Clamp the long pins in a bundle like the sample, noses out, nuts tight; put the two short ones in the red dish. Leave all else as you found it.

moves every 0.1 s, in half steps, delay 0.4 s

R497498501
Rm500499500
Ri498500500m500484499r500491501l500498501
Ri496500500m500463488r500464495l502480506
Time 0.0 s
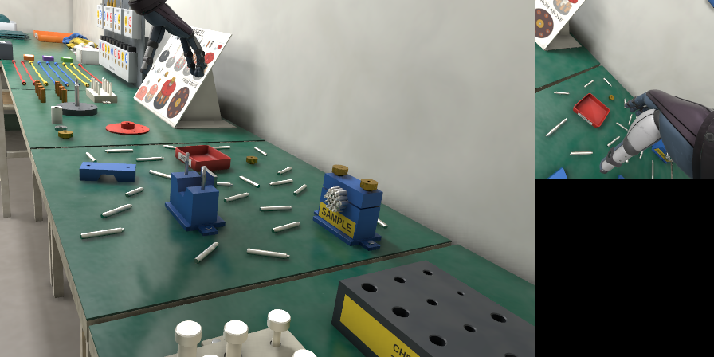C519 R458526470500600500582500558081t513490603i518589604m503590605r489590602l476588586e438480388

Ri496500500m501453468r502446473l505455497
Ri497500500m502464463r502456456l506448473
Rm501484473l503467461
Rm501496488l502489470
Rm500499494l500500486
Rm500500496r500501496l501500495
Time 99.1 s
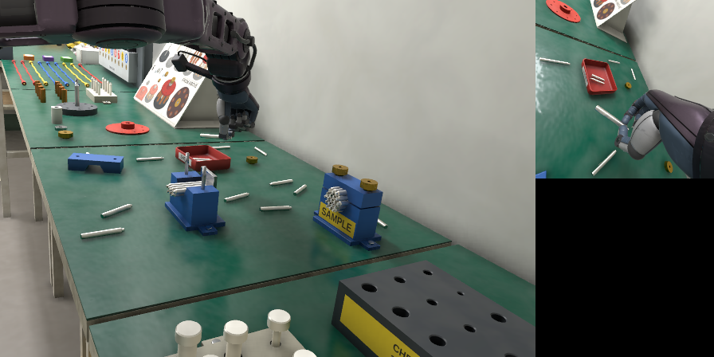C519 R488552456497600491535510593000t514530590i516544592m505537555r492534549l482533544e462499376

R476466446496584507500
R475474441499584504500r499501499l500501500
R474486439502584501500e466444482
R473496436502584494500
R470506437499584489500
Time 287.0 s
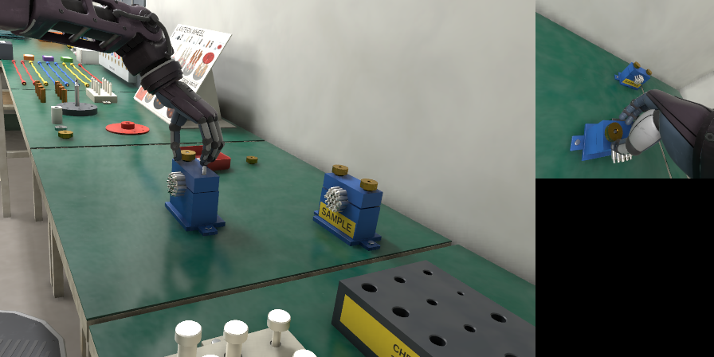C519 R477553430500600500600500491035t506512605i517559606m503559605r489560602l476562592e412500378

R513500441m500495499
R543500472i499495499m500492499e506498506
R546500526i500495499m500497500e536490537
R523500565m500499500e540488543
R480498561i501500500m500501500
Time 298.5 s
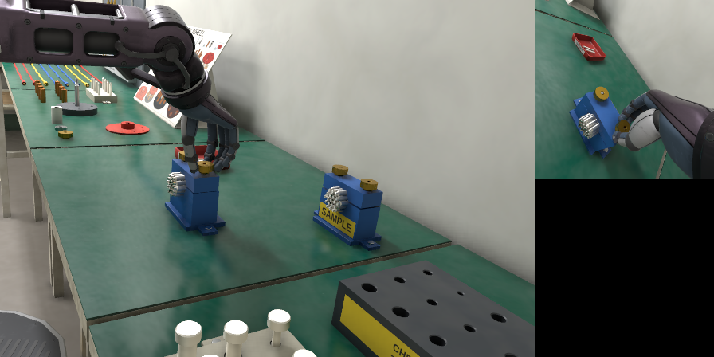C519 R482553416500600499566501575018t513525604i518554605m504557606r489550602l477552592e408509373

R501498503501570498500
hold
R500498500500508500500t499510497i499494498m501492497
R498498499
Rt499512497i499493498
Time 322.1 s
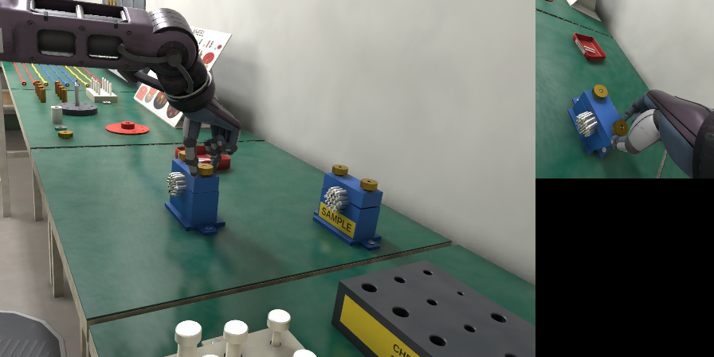C519 R483553416500600500557500582014t513520604i513557606m506537563r492534556l482533550e409509374

R497498501499510502500t505540476i509461473m500500497l501501498
R497498501499526502500t505542475i510459472m500500497r500500498l501500498
R499498502498542499500r499500498l500500498
R499498504498554499500t505540477m500500497r499500498l500500498
R499498502500560500500
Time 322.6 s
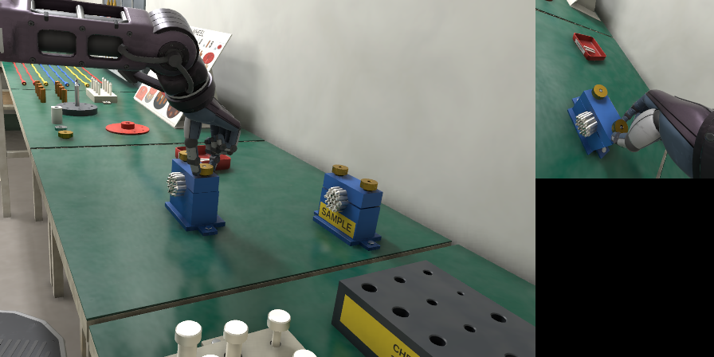C519 R483553415500600500558500582009t514524604i513555605m506537560r492534553l483533548e409509374

R501498503501560498500t508540476m500500497r500500498l500500498
R502496501501554498500
R503496499501548498500t514540476m500500498r500501498l500501498e498486499
R503496499500534500500
hold
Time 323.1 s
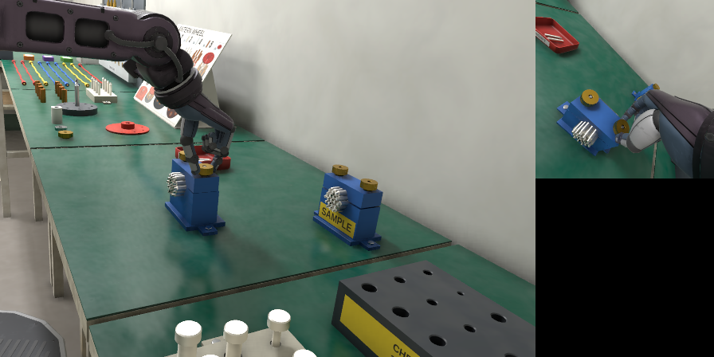C519 R483553416499600500585501552008t507525603i514555605m506537556r491534551l482533545e406506371

Rt518540476i508459474m500501499r500501499l500501499
hold
hold
R499500502500500500500t518541475r500501499
hold
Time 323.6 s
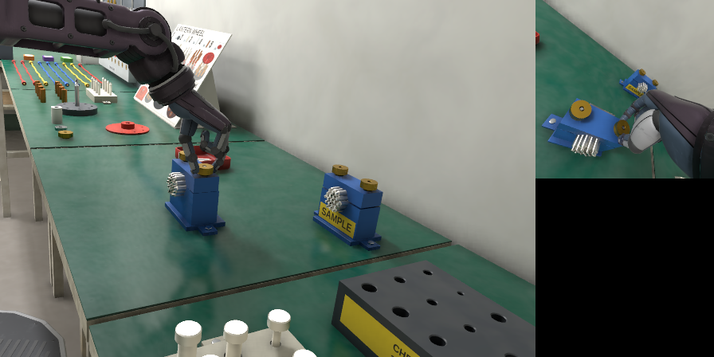C519 R483553416500600501596500526007t503526603i514554604m506537553r492534548l482534543e405504371

Rt519541475
hold
R499498502t516534484i505466483
Rt504513497i501487497
Rt497499500i500501500
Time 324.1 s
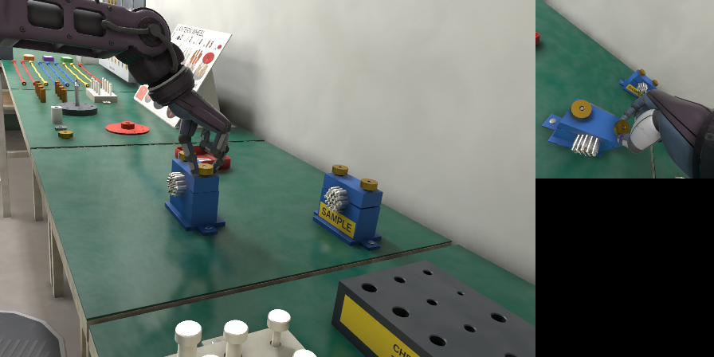C519 R483553416500600501596500527008t505526603i514555604m506538553r492536547l482535542e405504371

Rt498498499i500503499
Rt499497499i500505500
Rt504490500i499510500m500499504r500499504l501498502
Rt506491501m500500505r500499503l500498504
Rt506495501i499503500m500500506r500498506l500499503
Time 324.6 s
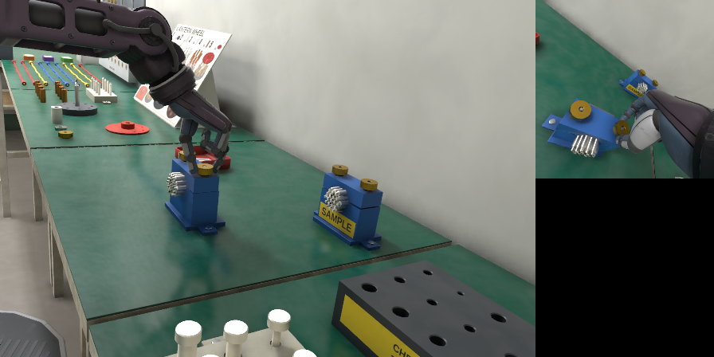C519 R483553416500600501596500527011t505523604i514556605m506538553r492536547l482535542e405504371

R497496501m499500505r500499504l500500505
R498486499498500499500t502501500m499499504r500500503
R500472500498498499500t502501500m500499503r500500502
R495458509498484499500r500500502
R486452523499464502500m500500501l500500501
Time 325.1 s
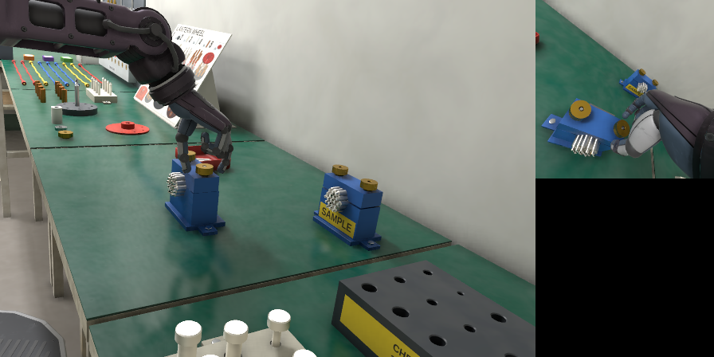C519 R483553416500600501596500526024t510514604i513565605m506537558r492534552l482533546e405504371

R476460540500444500500
R470480553500434500500
R466500556500430500500
R470514551500434500500
R478532539502444501500
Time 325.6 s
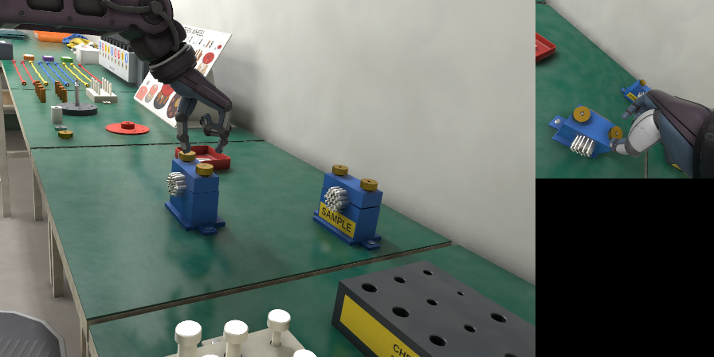C519 R481545418500600499591501542022t513515604i513564605m505536562r492534555l482533550e405502371

R486542523502458501500e515514511
R492538512500474500500e510510508
R496526505e502510501
R497516503
hold
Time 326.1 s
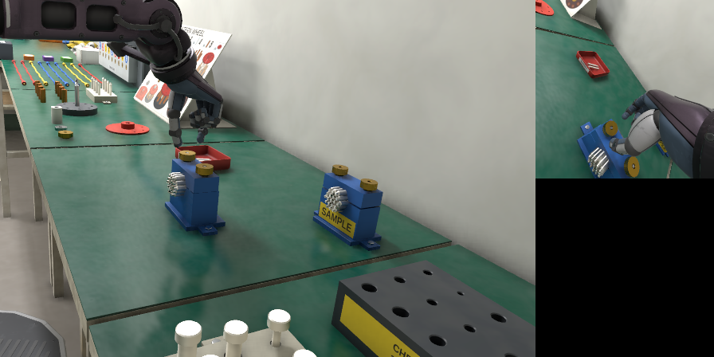C519 R475548430500600500557500582022t513515604i513564605m505536562r492534555l482533550e408505373

hold
hold
Rt500504500i500496500
hold
Rt500504500i500496500
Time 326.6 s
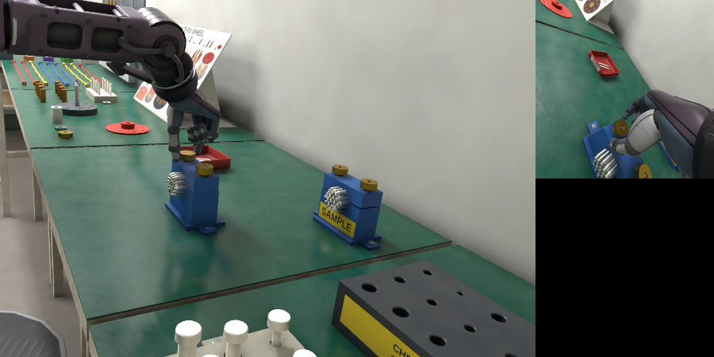C519 R474553431500600500550500587022t513515604i513564605m505536562r492534555l482533550e409507374

Rt500504500i500496500
hold
Rt500503500i500496500
Rt500503500i500496500
Rt500499500
Rt500505499i500495499
Rt501512497i501489497m500500498r500500498l501500498
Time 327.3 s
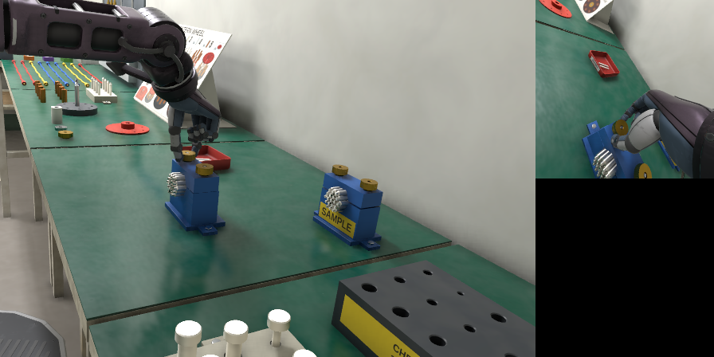C519 R474553431500600500550500587014t513521604i513558605m505536562r492534555l482533550e409507374

Rt501518495i502484495m500500497
Rr500500497
Rt502517495i502483494m500500497l500500498
Rr500500498
Rm500500497r500500498l500500498
Rr500500498l501501498
hold
Rm500500498r500500498l500500498
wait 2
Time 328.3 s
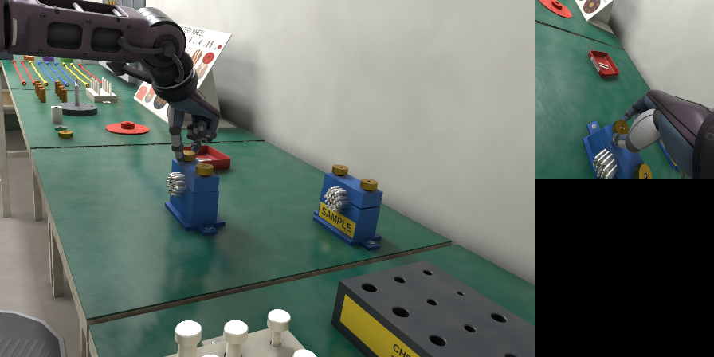C519 R474553431500600500550500587011t512523604i513555605m505536557r492534551l482533546e409507374

Rm500501498r500501498l500501499
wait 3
Rr499501499
hold
hold
Rt501510497i502491497m500500501r500499501l500500501
Rt500496500i500504500m500500502r501499502
Rt498495500i501505500r501499503l500499502
Rt493497500i506503500m500500502
Rt488502500i511498500m500500502r500500502l501499502
Rt486506500i513494500
Rt491508500i509492500m500500502
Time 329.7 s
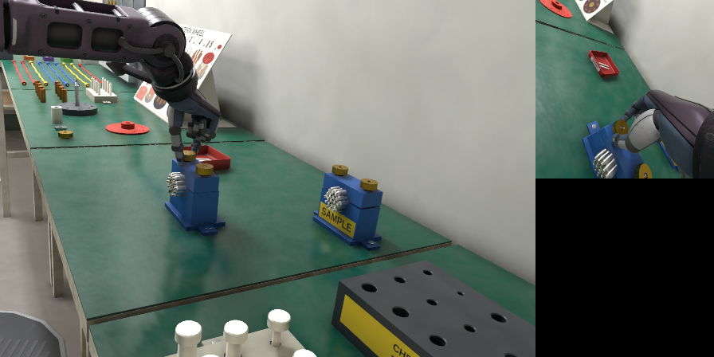C519 R474553431500600500550500587012t512522604i513556605m505537554r492534548l482535544e409507374

Rt501511500i501490499r500500501l500500501
Rt510515499i493485496
Rt514517497i490483493
Rt516511499i493486495m500500501
Rt516511498i495487495r500500501
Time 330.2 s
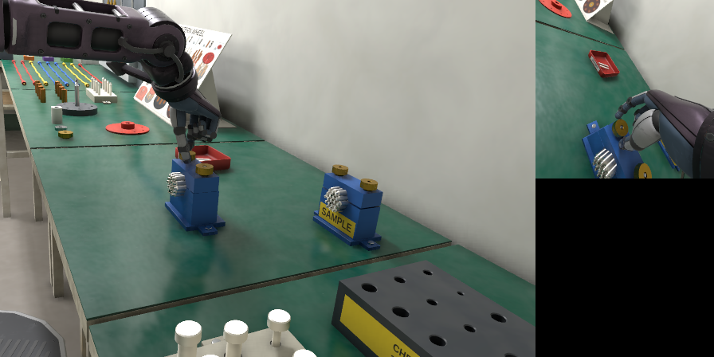C519 R474553431500600500550500587010t497523604i527554605m505537557r492534551l482533546e409507374

Rt516512497i496487494
Rt515513496i493486493l500500501
Rt514515495i493485493
Rt515516494
Rt515517494i496484493
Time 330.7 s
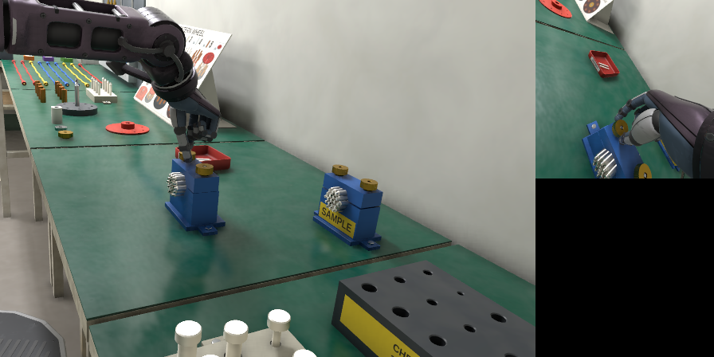C519 R474553431500600500550500587004t502527605i524550605m505537558r492534552l482533547e409507374

hold
hold
Rt509497501i496502500
Rt508494500i498505500
Rt506493500i499505500
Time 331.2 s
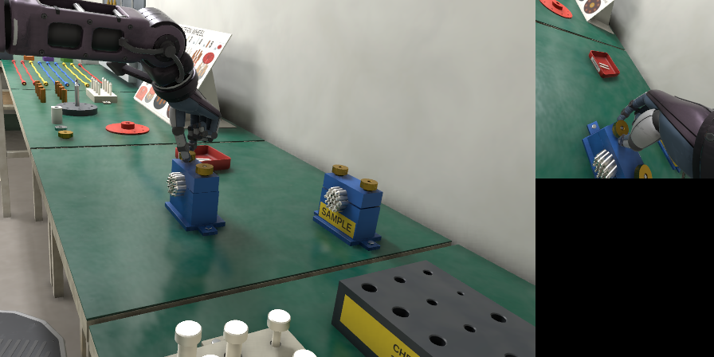C519 R474553431500600500550500587007t502525604i518553605m505537558r492534552l482533548e409507374

Rt500497500i504503500
Rt491501500i509499500
Rt487505500i513495500
Rt487507500i511493500
Rt496509500i504491499
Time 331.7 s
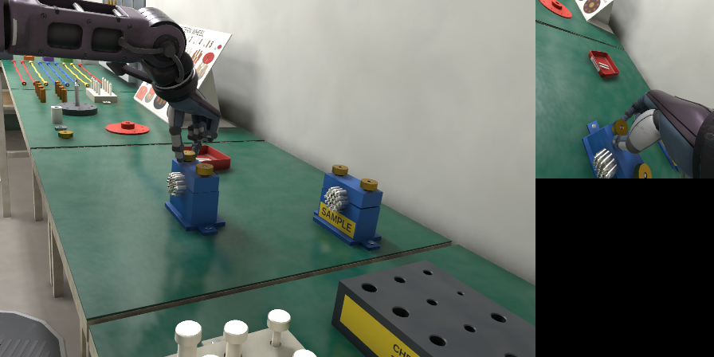C519 R474553431500600500550500587015t511520604i513558605m505537558r492534553l482533548e409507374

Rt507514499i496487497
Rt514518497i491483494
Rt516512499i492486495
Rt515511498
Rt515512497i493487494
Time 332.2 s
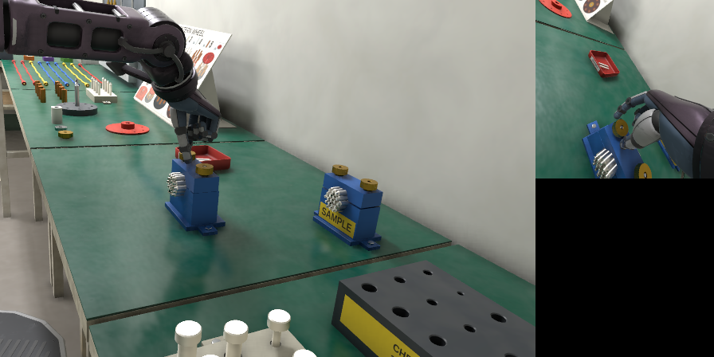C519 R474553431500600500550500587008t497525604i527552605m505537558r492534552l482533548e409507374

Rt514513496i493486493
Rt514515495
Rt514516495i494485493
Rt515517494
hold
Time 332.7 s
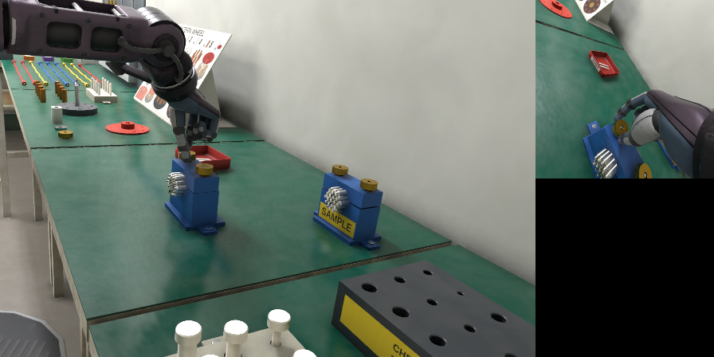C519 R474553431500600500550500587005t502526605i524550605m505537558r492534552l482533548e409507374

Rt515518494i497483493
Rt509498501i495502500
Rt509495501i496504500
Rt507494500i499505500
Rt502496500i502503500
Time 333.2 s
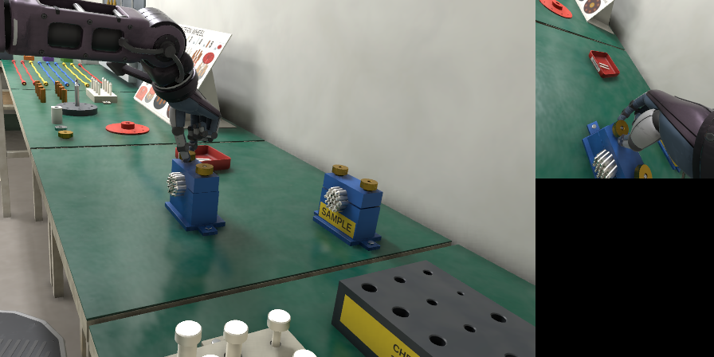C519 R474553431500600500550500587008t503525604i518553605m505537558r492534552l482533548e409507374

Rt493499500i507501500
Rt488503500i512497500
Rt487507500i513494500
Rt493509499i508492499
Rt502512500i499489498
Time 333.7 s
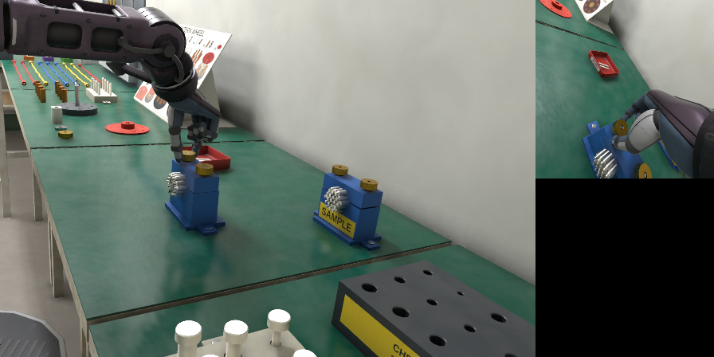C519 R474553431500600500550500587017t511519604i513559605m505537558r492534552l482533548e409507374

Rt511516498i492484495
Rt514517497i491483494
Rt516511498i493487495
Ri493487494
Rt515512497
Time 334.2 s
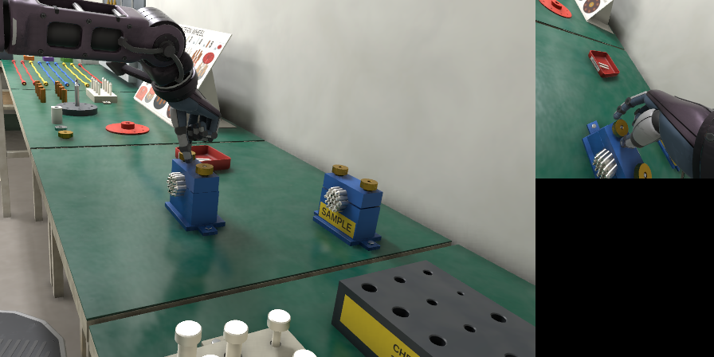C519 R474553431500600500550500587004t498527604i527551605m505537558r492534552l482533548e409507374

Rt514514495i493486493
Rt514516495i493486493
Rt514517494
Rt514518494
Rt514519493i497483493
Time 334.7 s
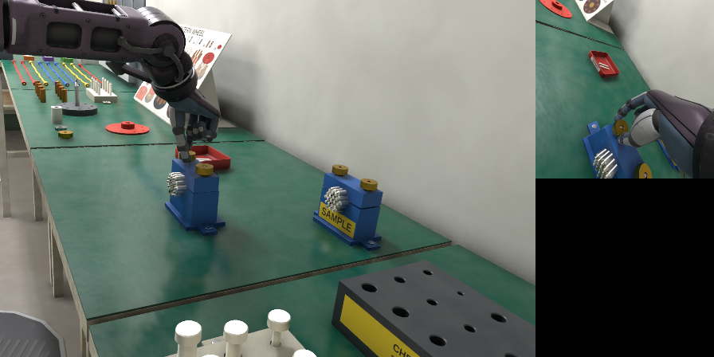C519 R474553431500600500550500587005t503526605i524550605m505537558r492534552l482533548e409507374

hold
Rt508497500i495503500
Rt507495500i497506500
Rt505495500i499505500
Rt497498500i505502500
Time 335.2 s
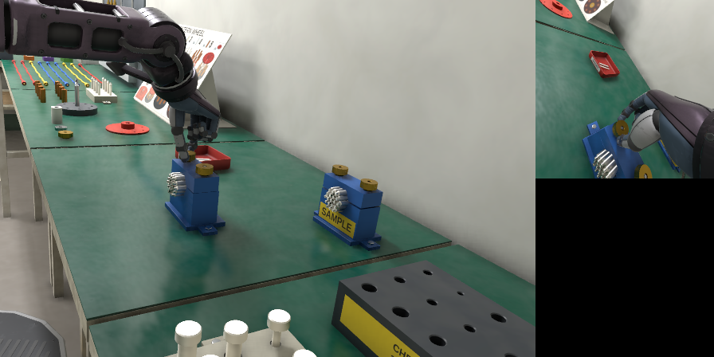C519 R474553431500600500550500587008t504524604i517553605m505537558r492534553l482533548e409507374

Rt490502500i511498500
Rt487506500i513495500
Rt490508500i510493499
Rt498510500i502491499
Rt508514499i495486496
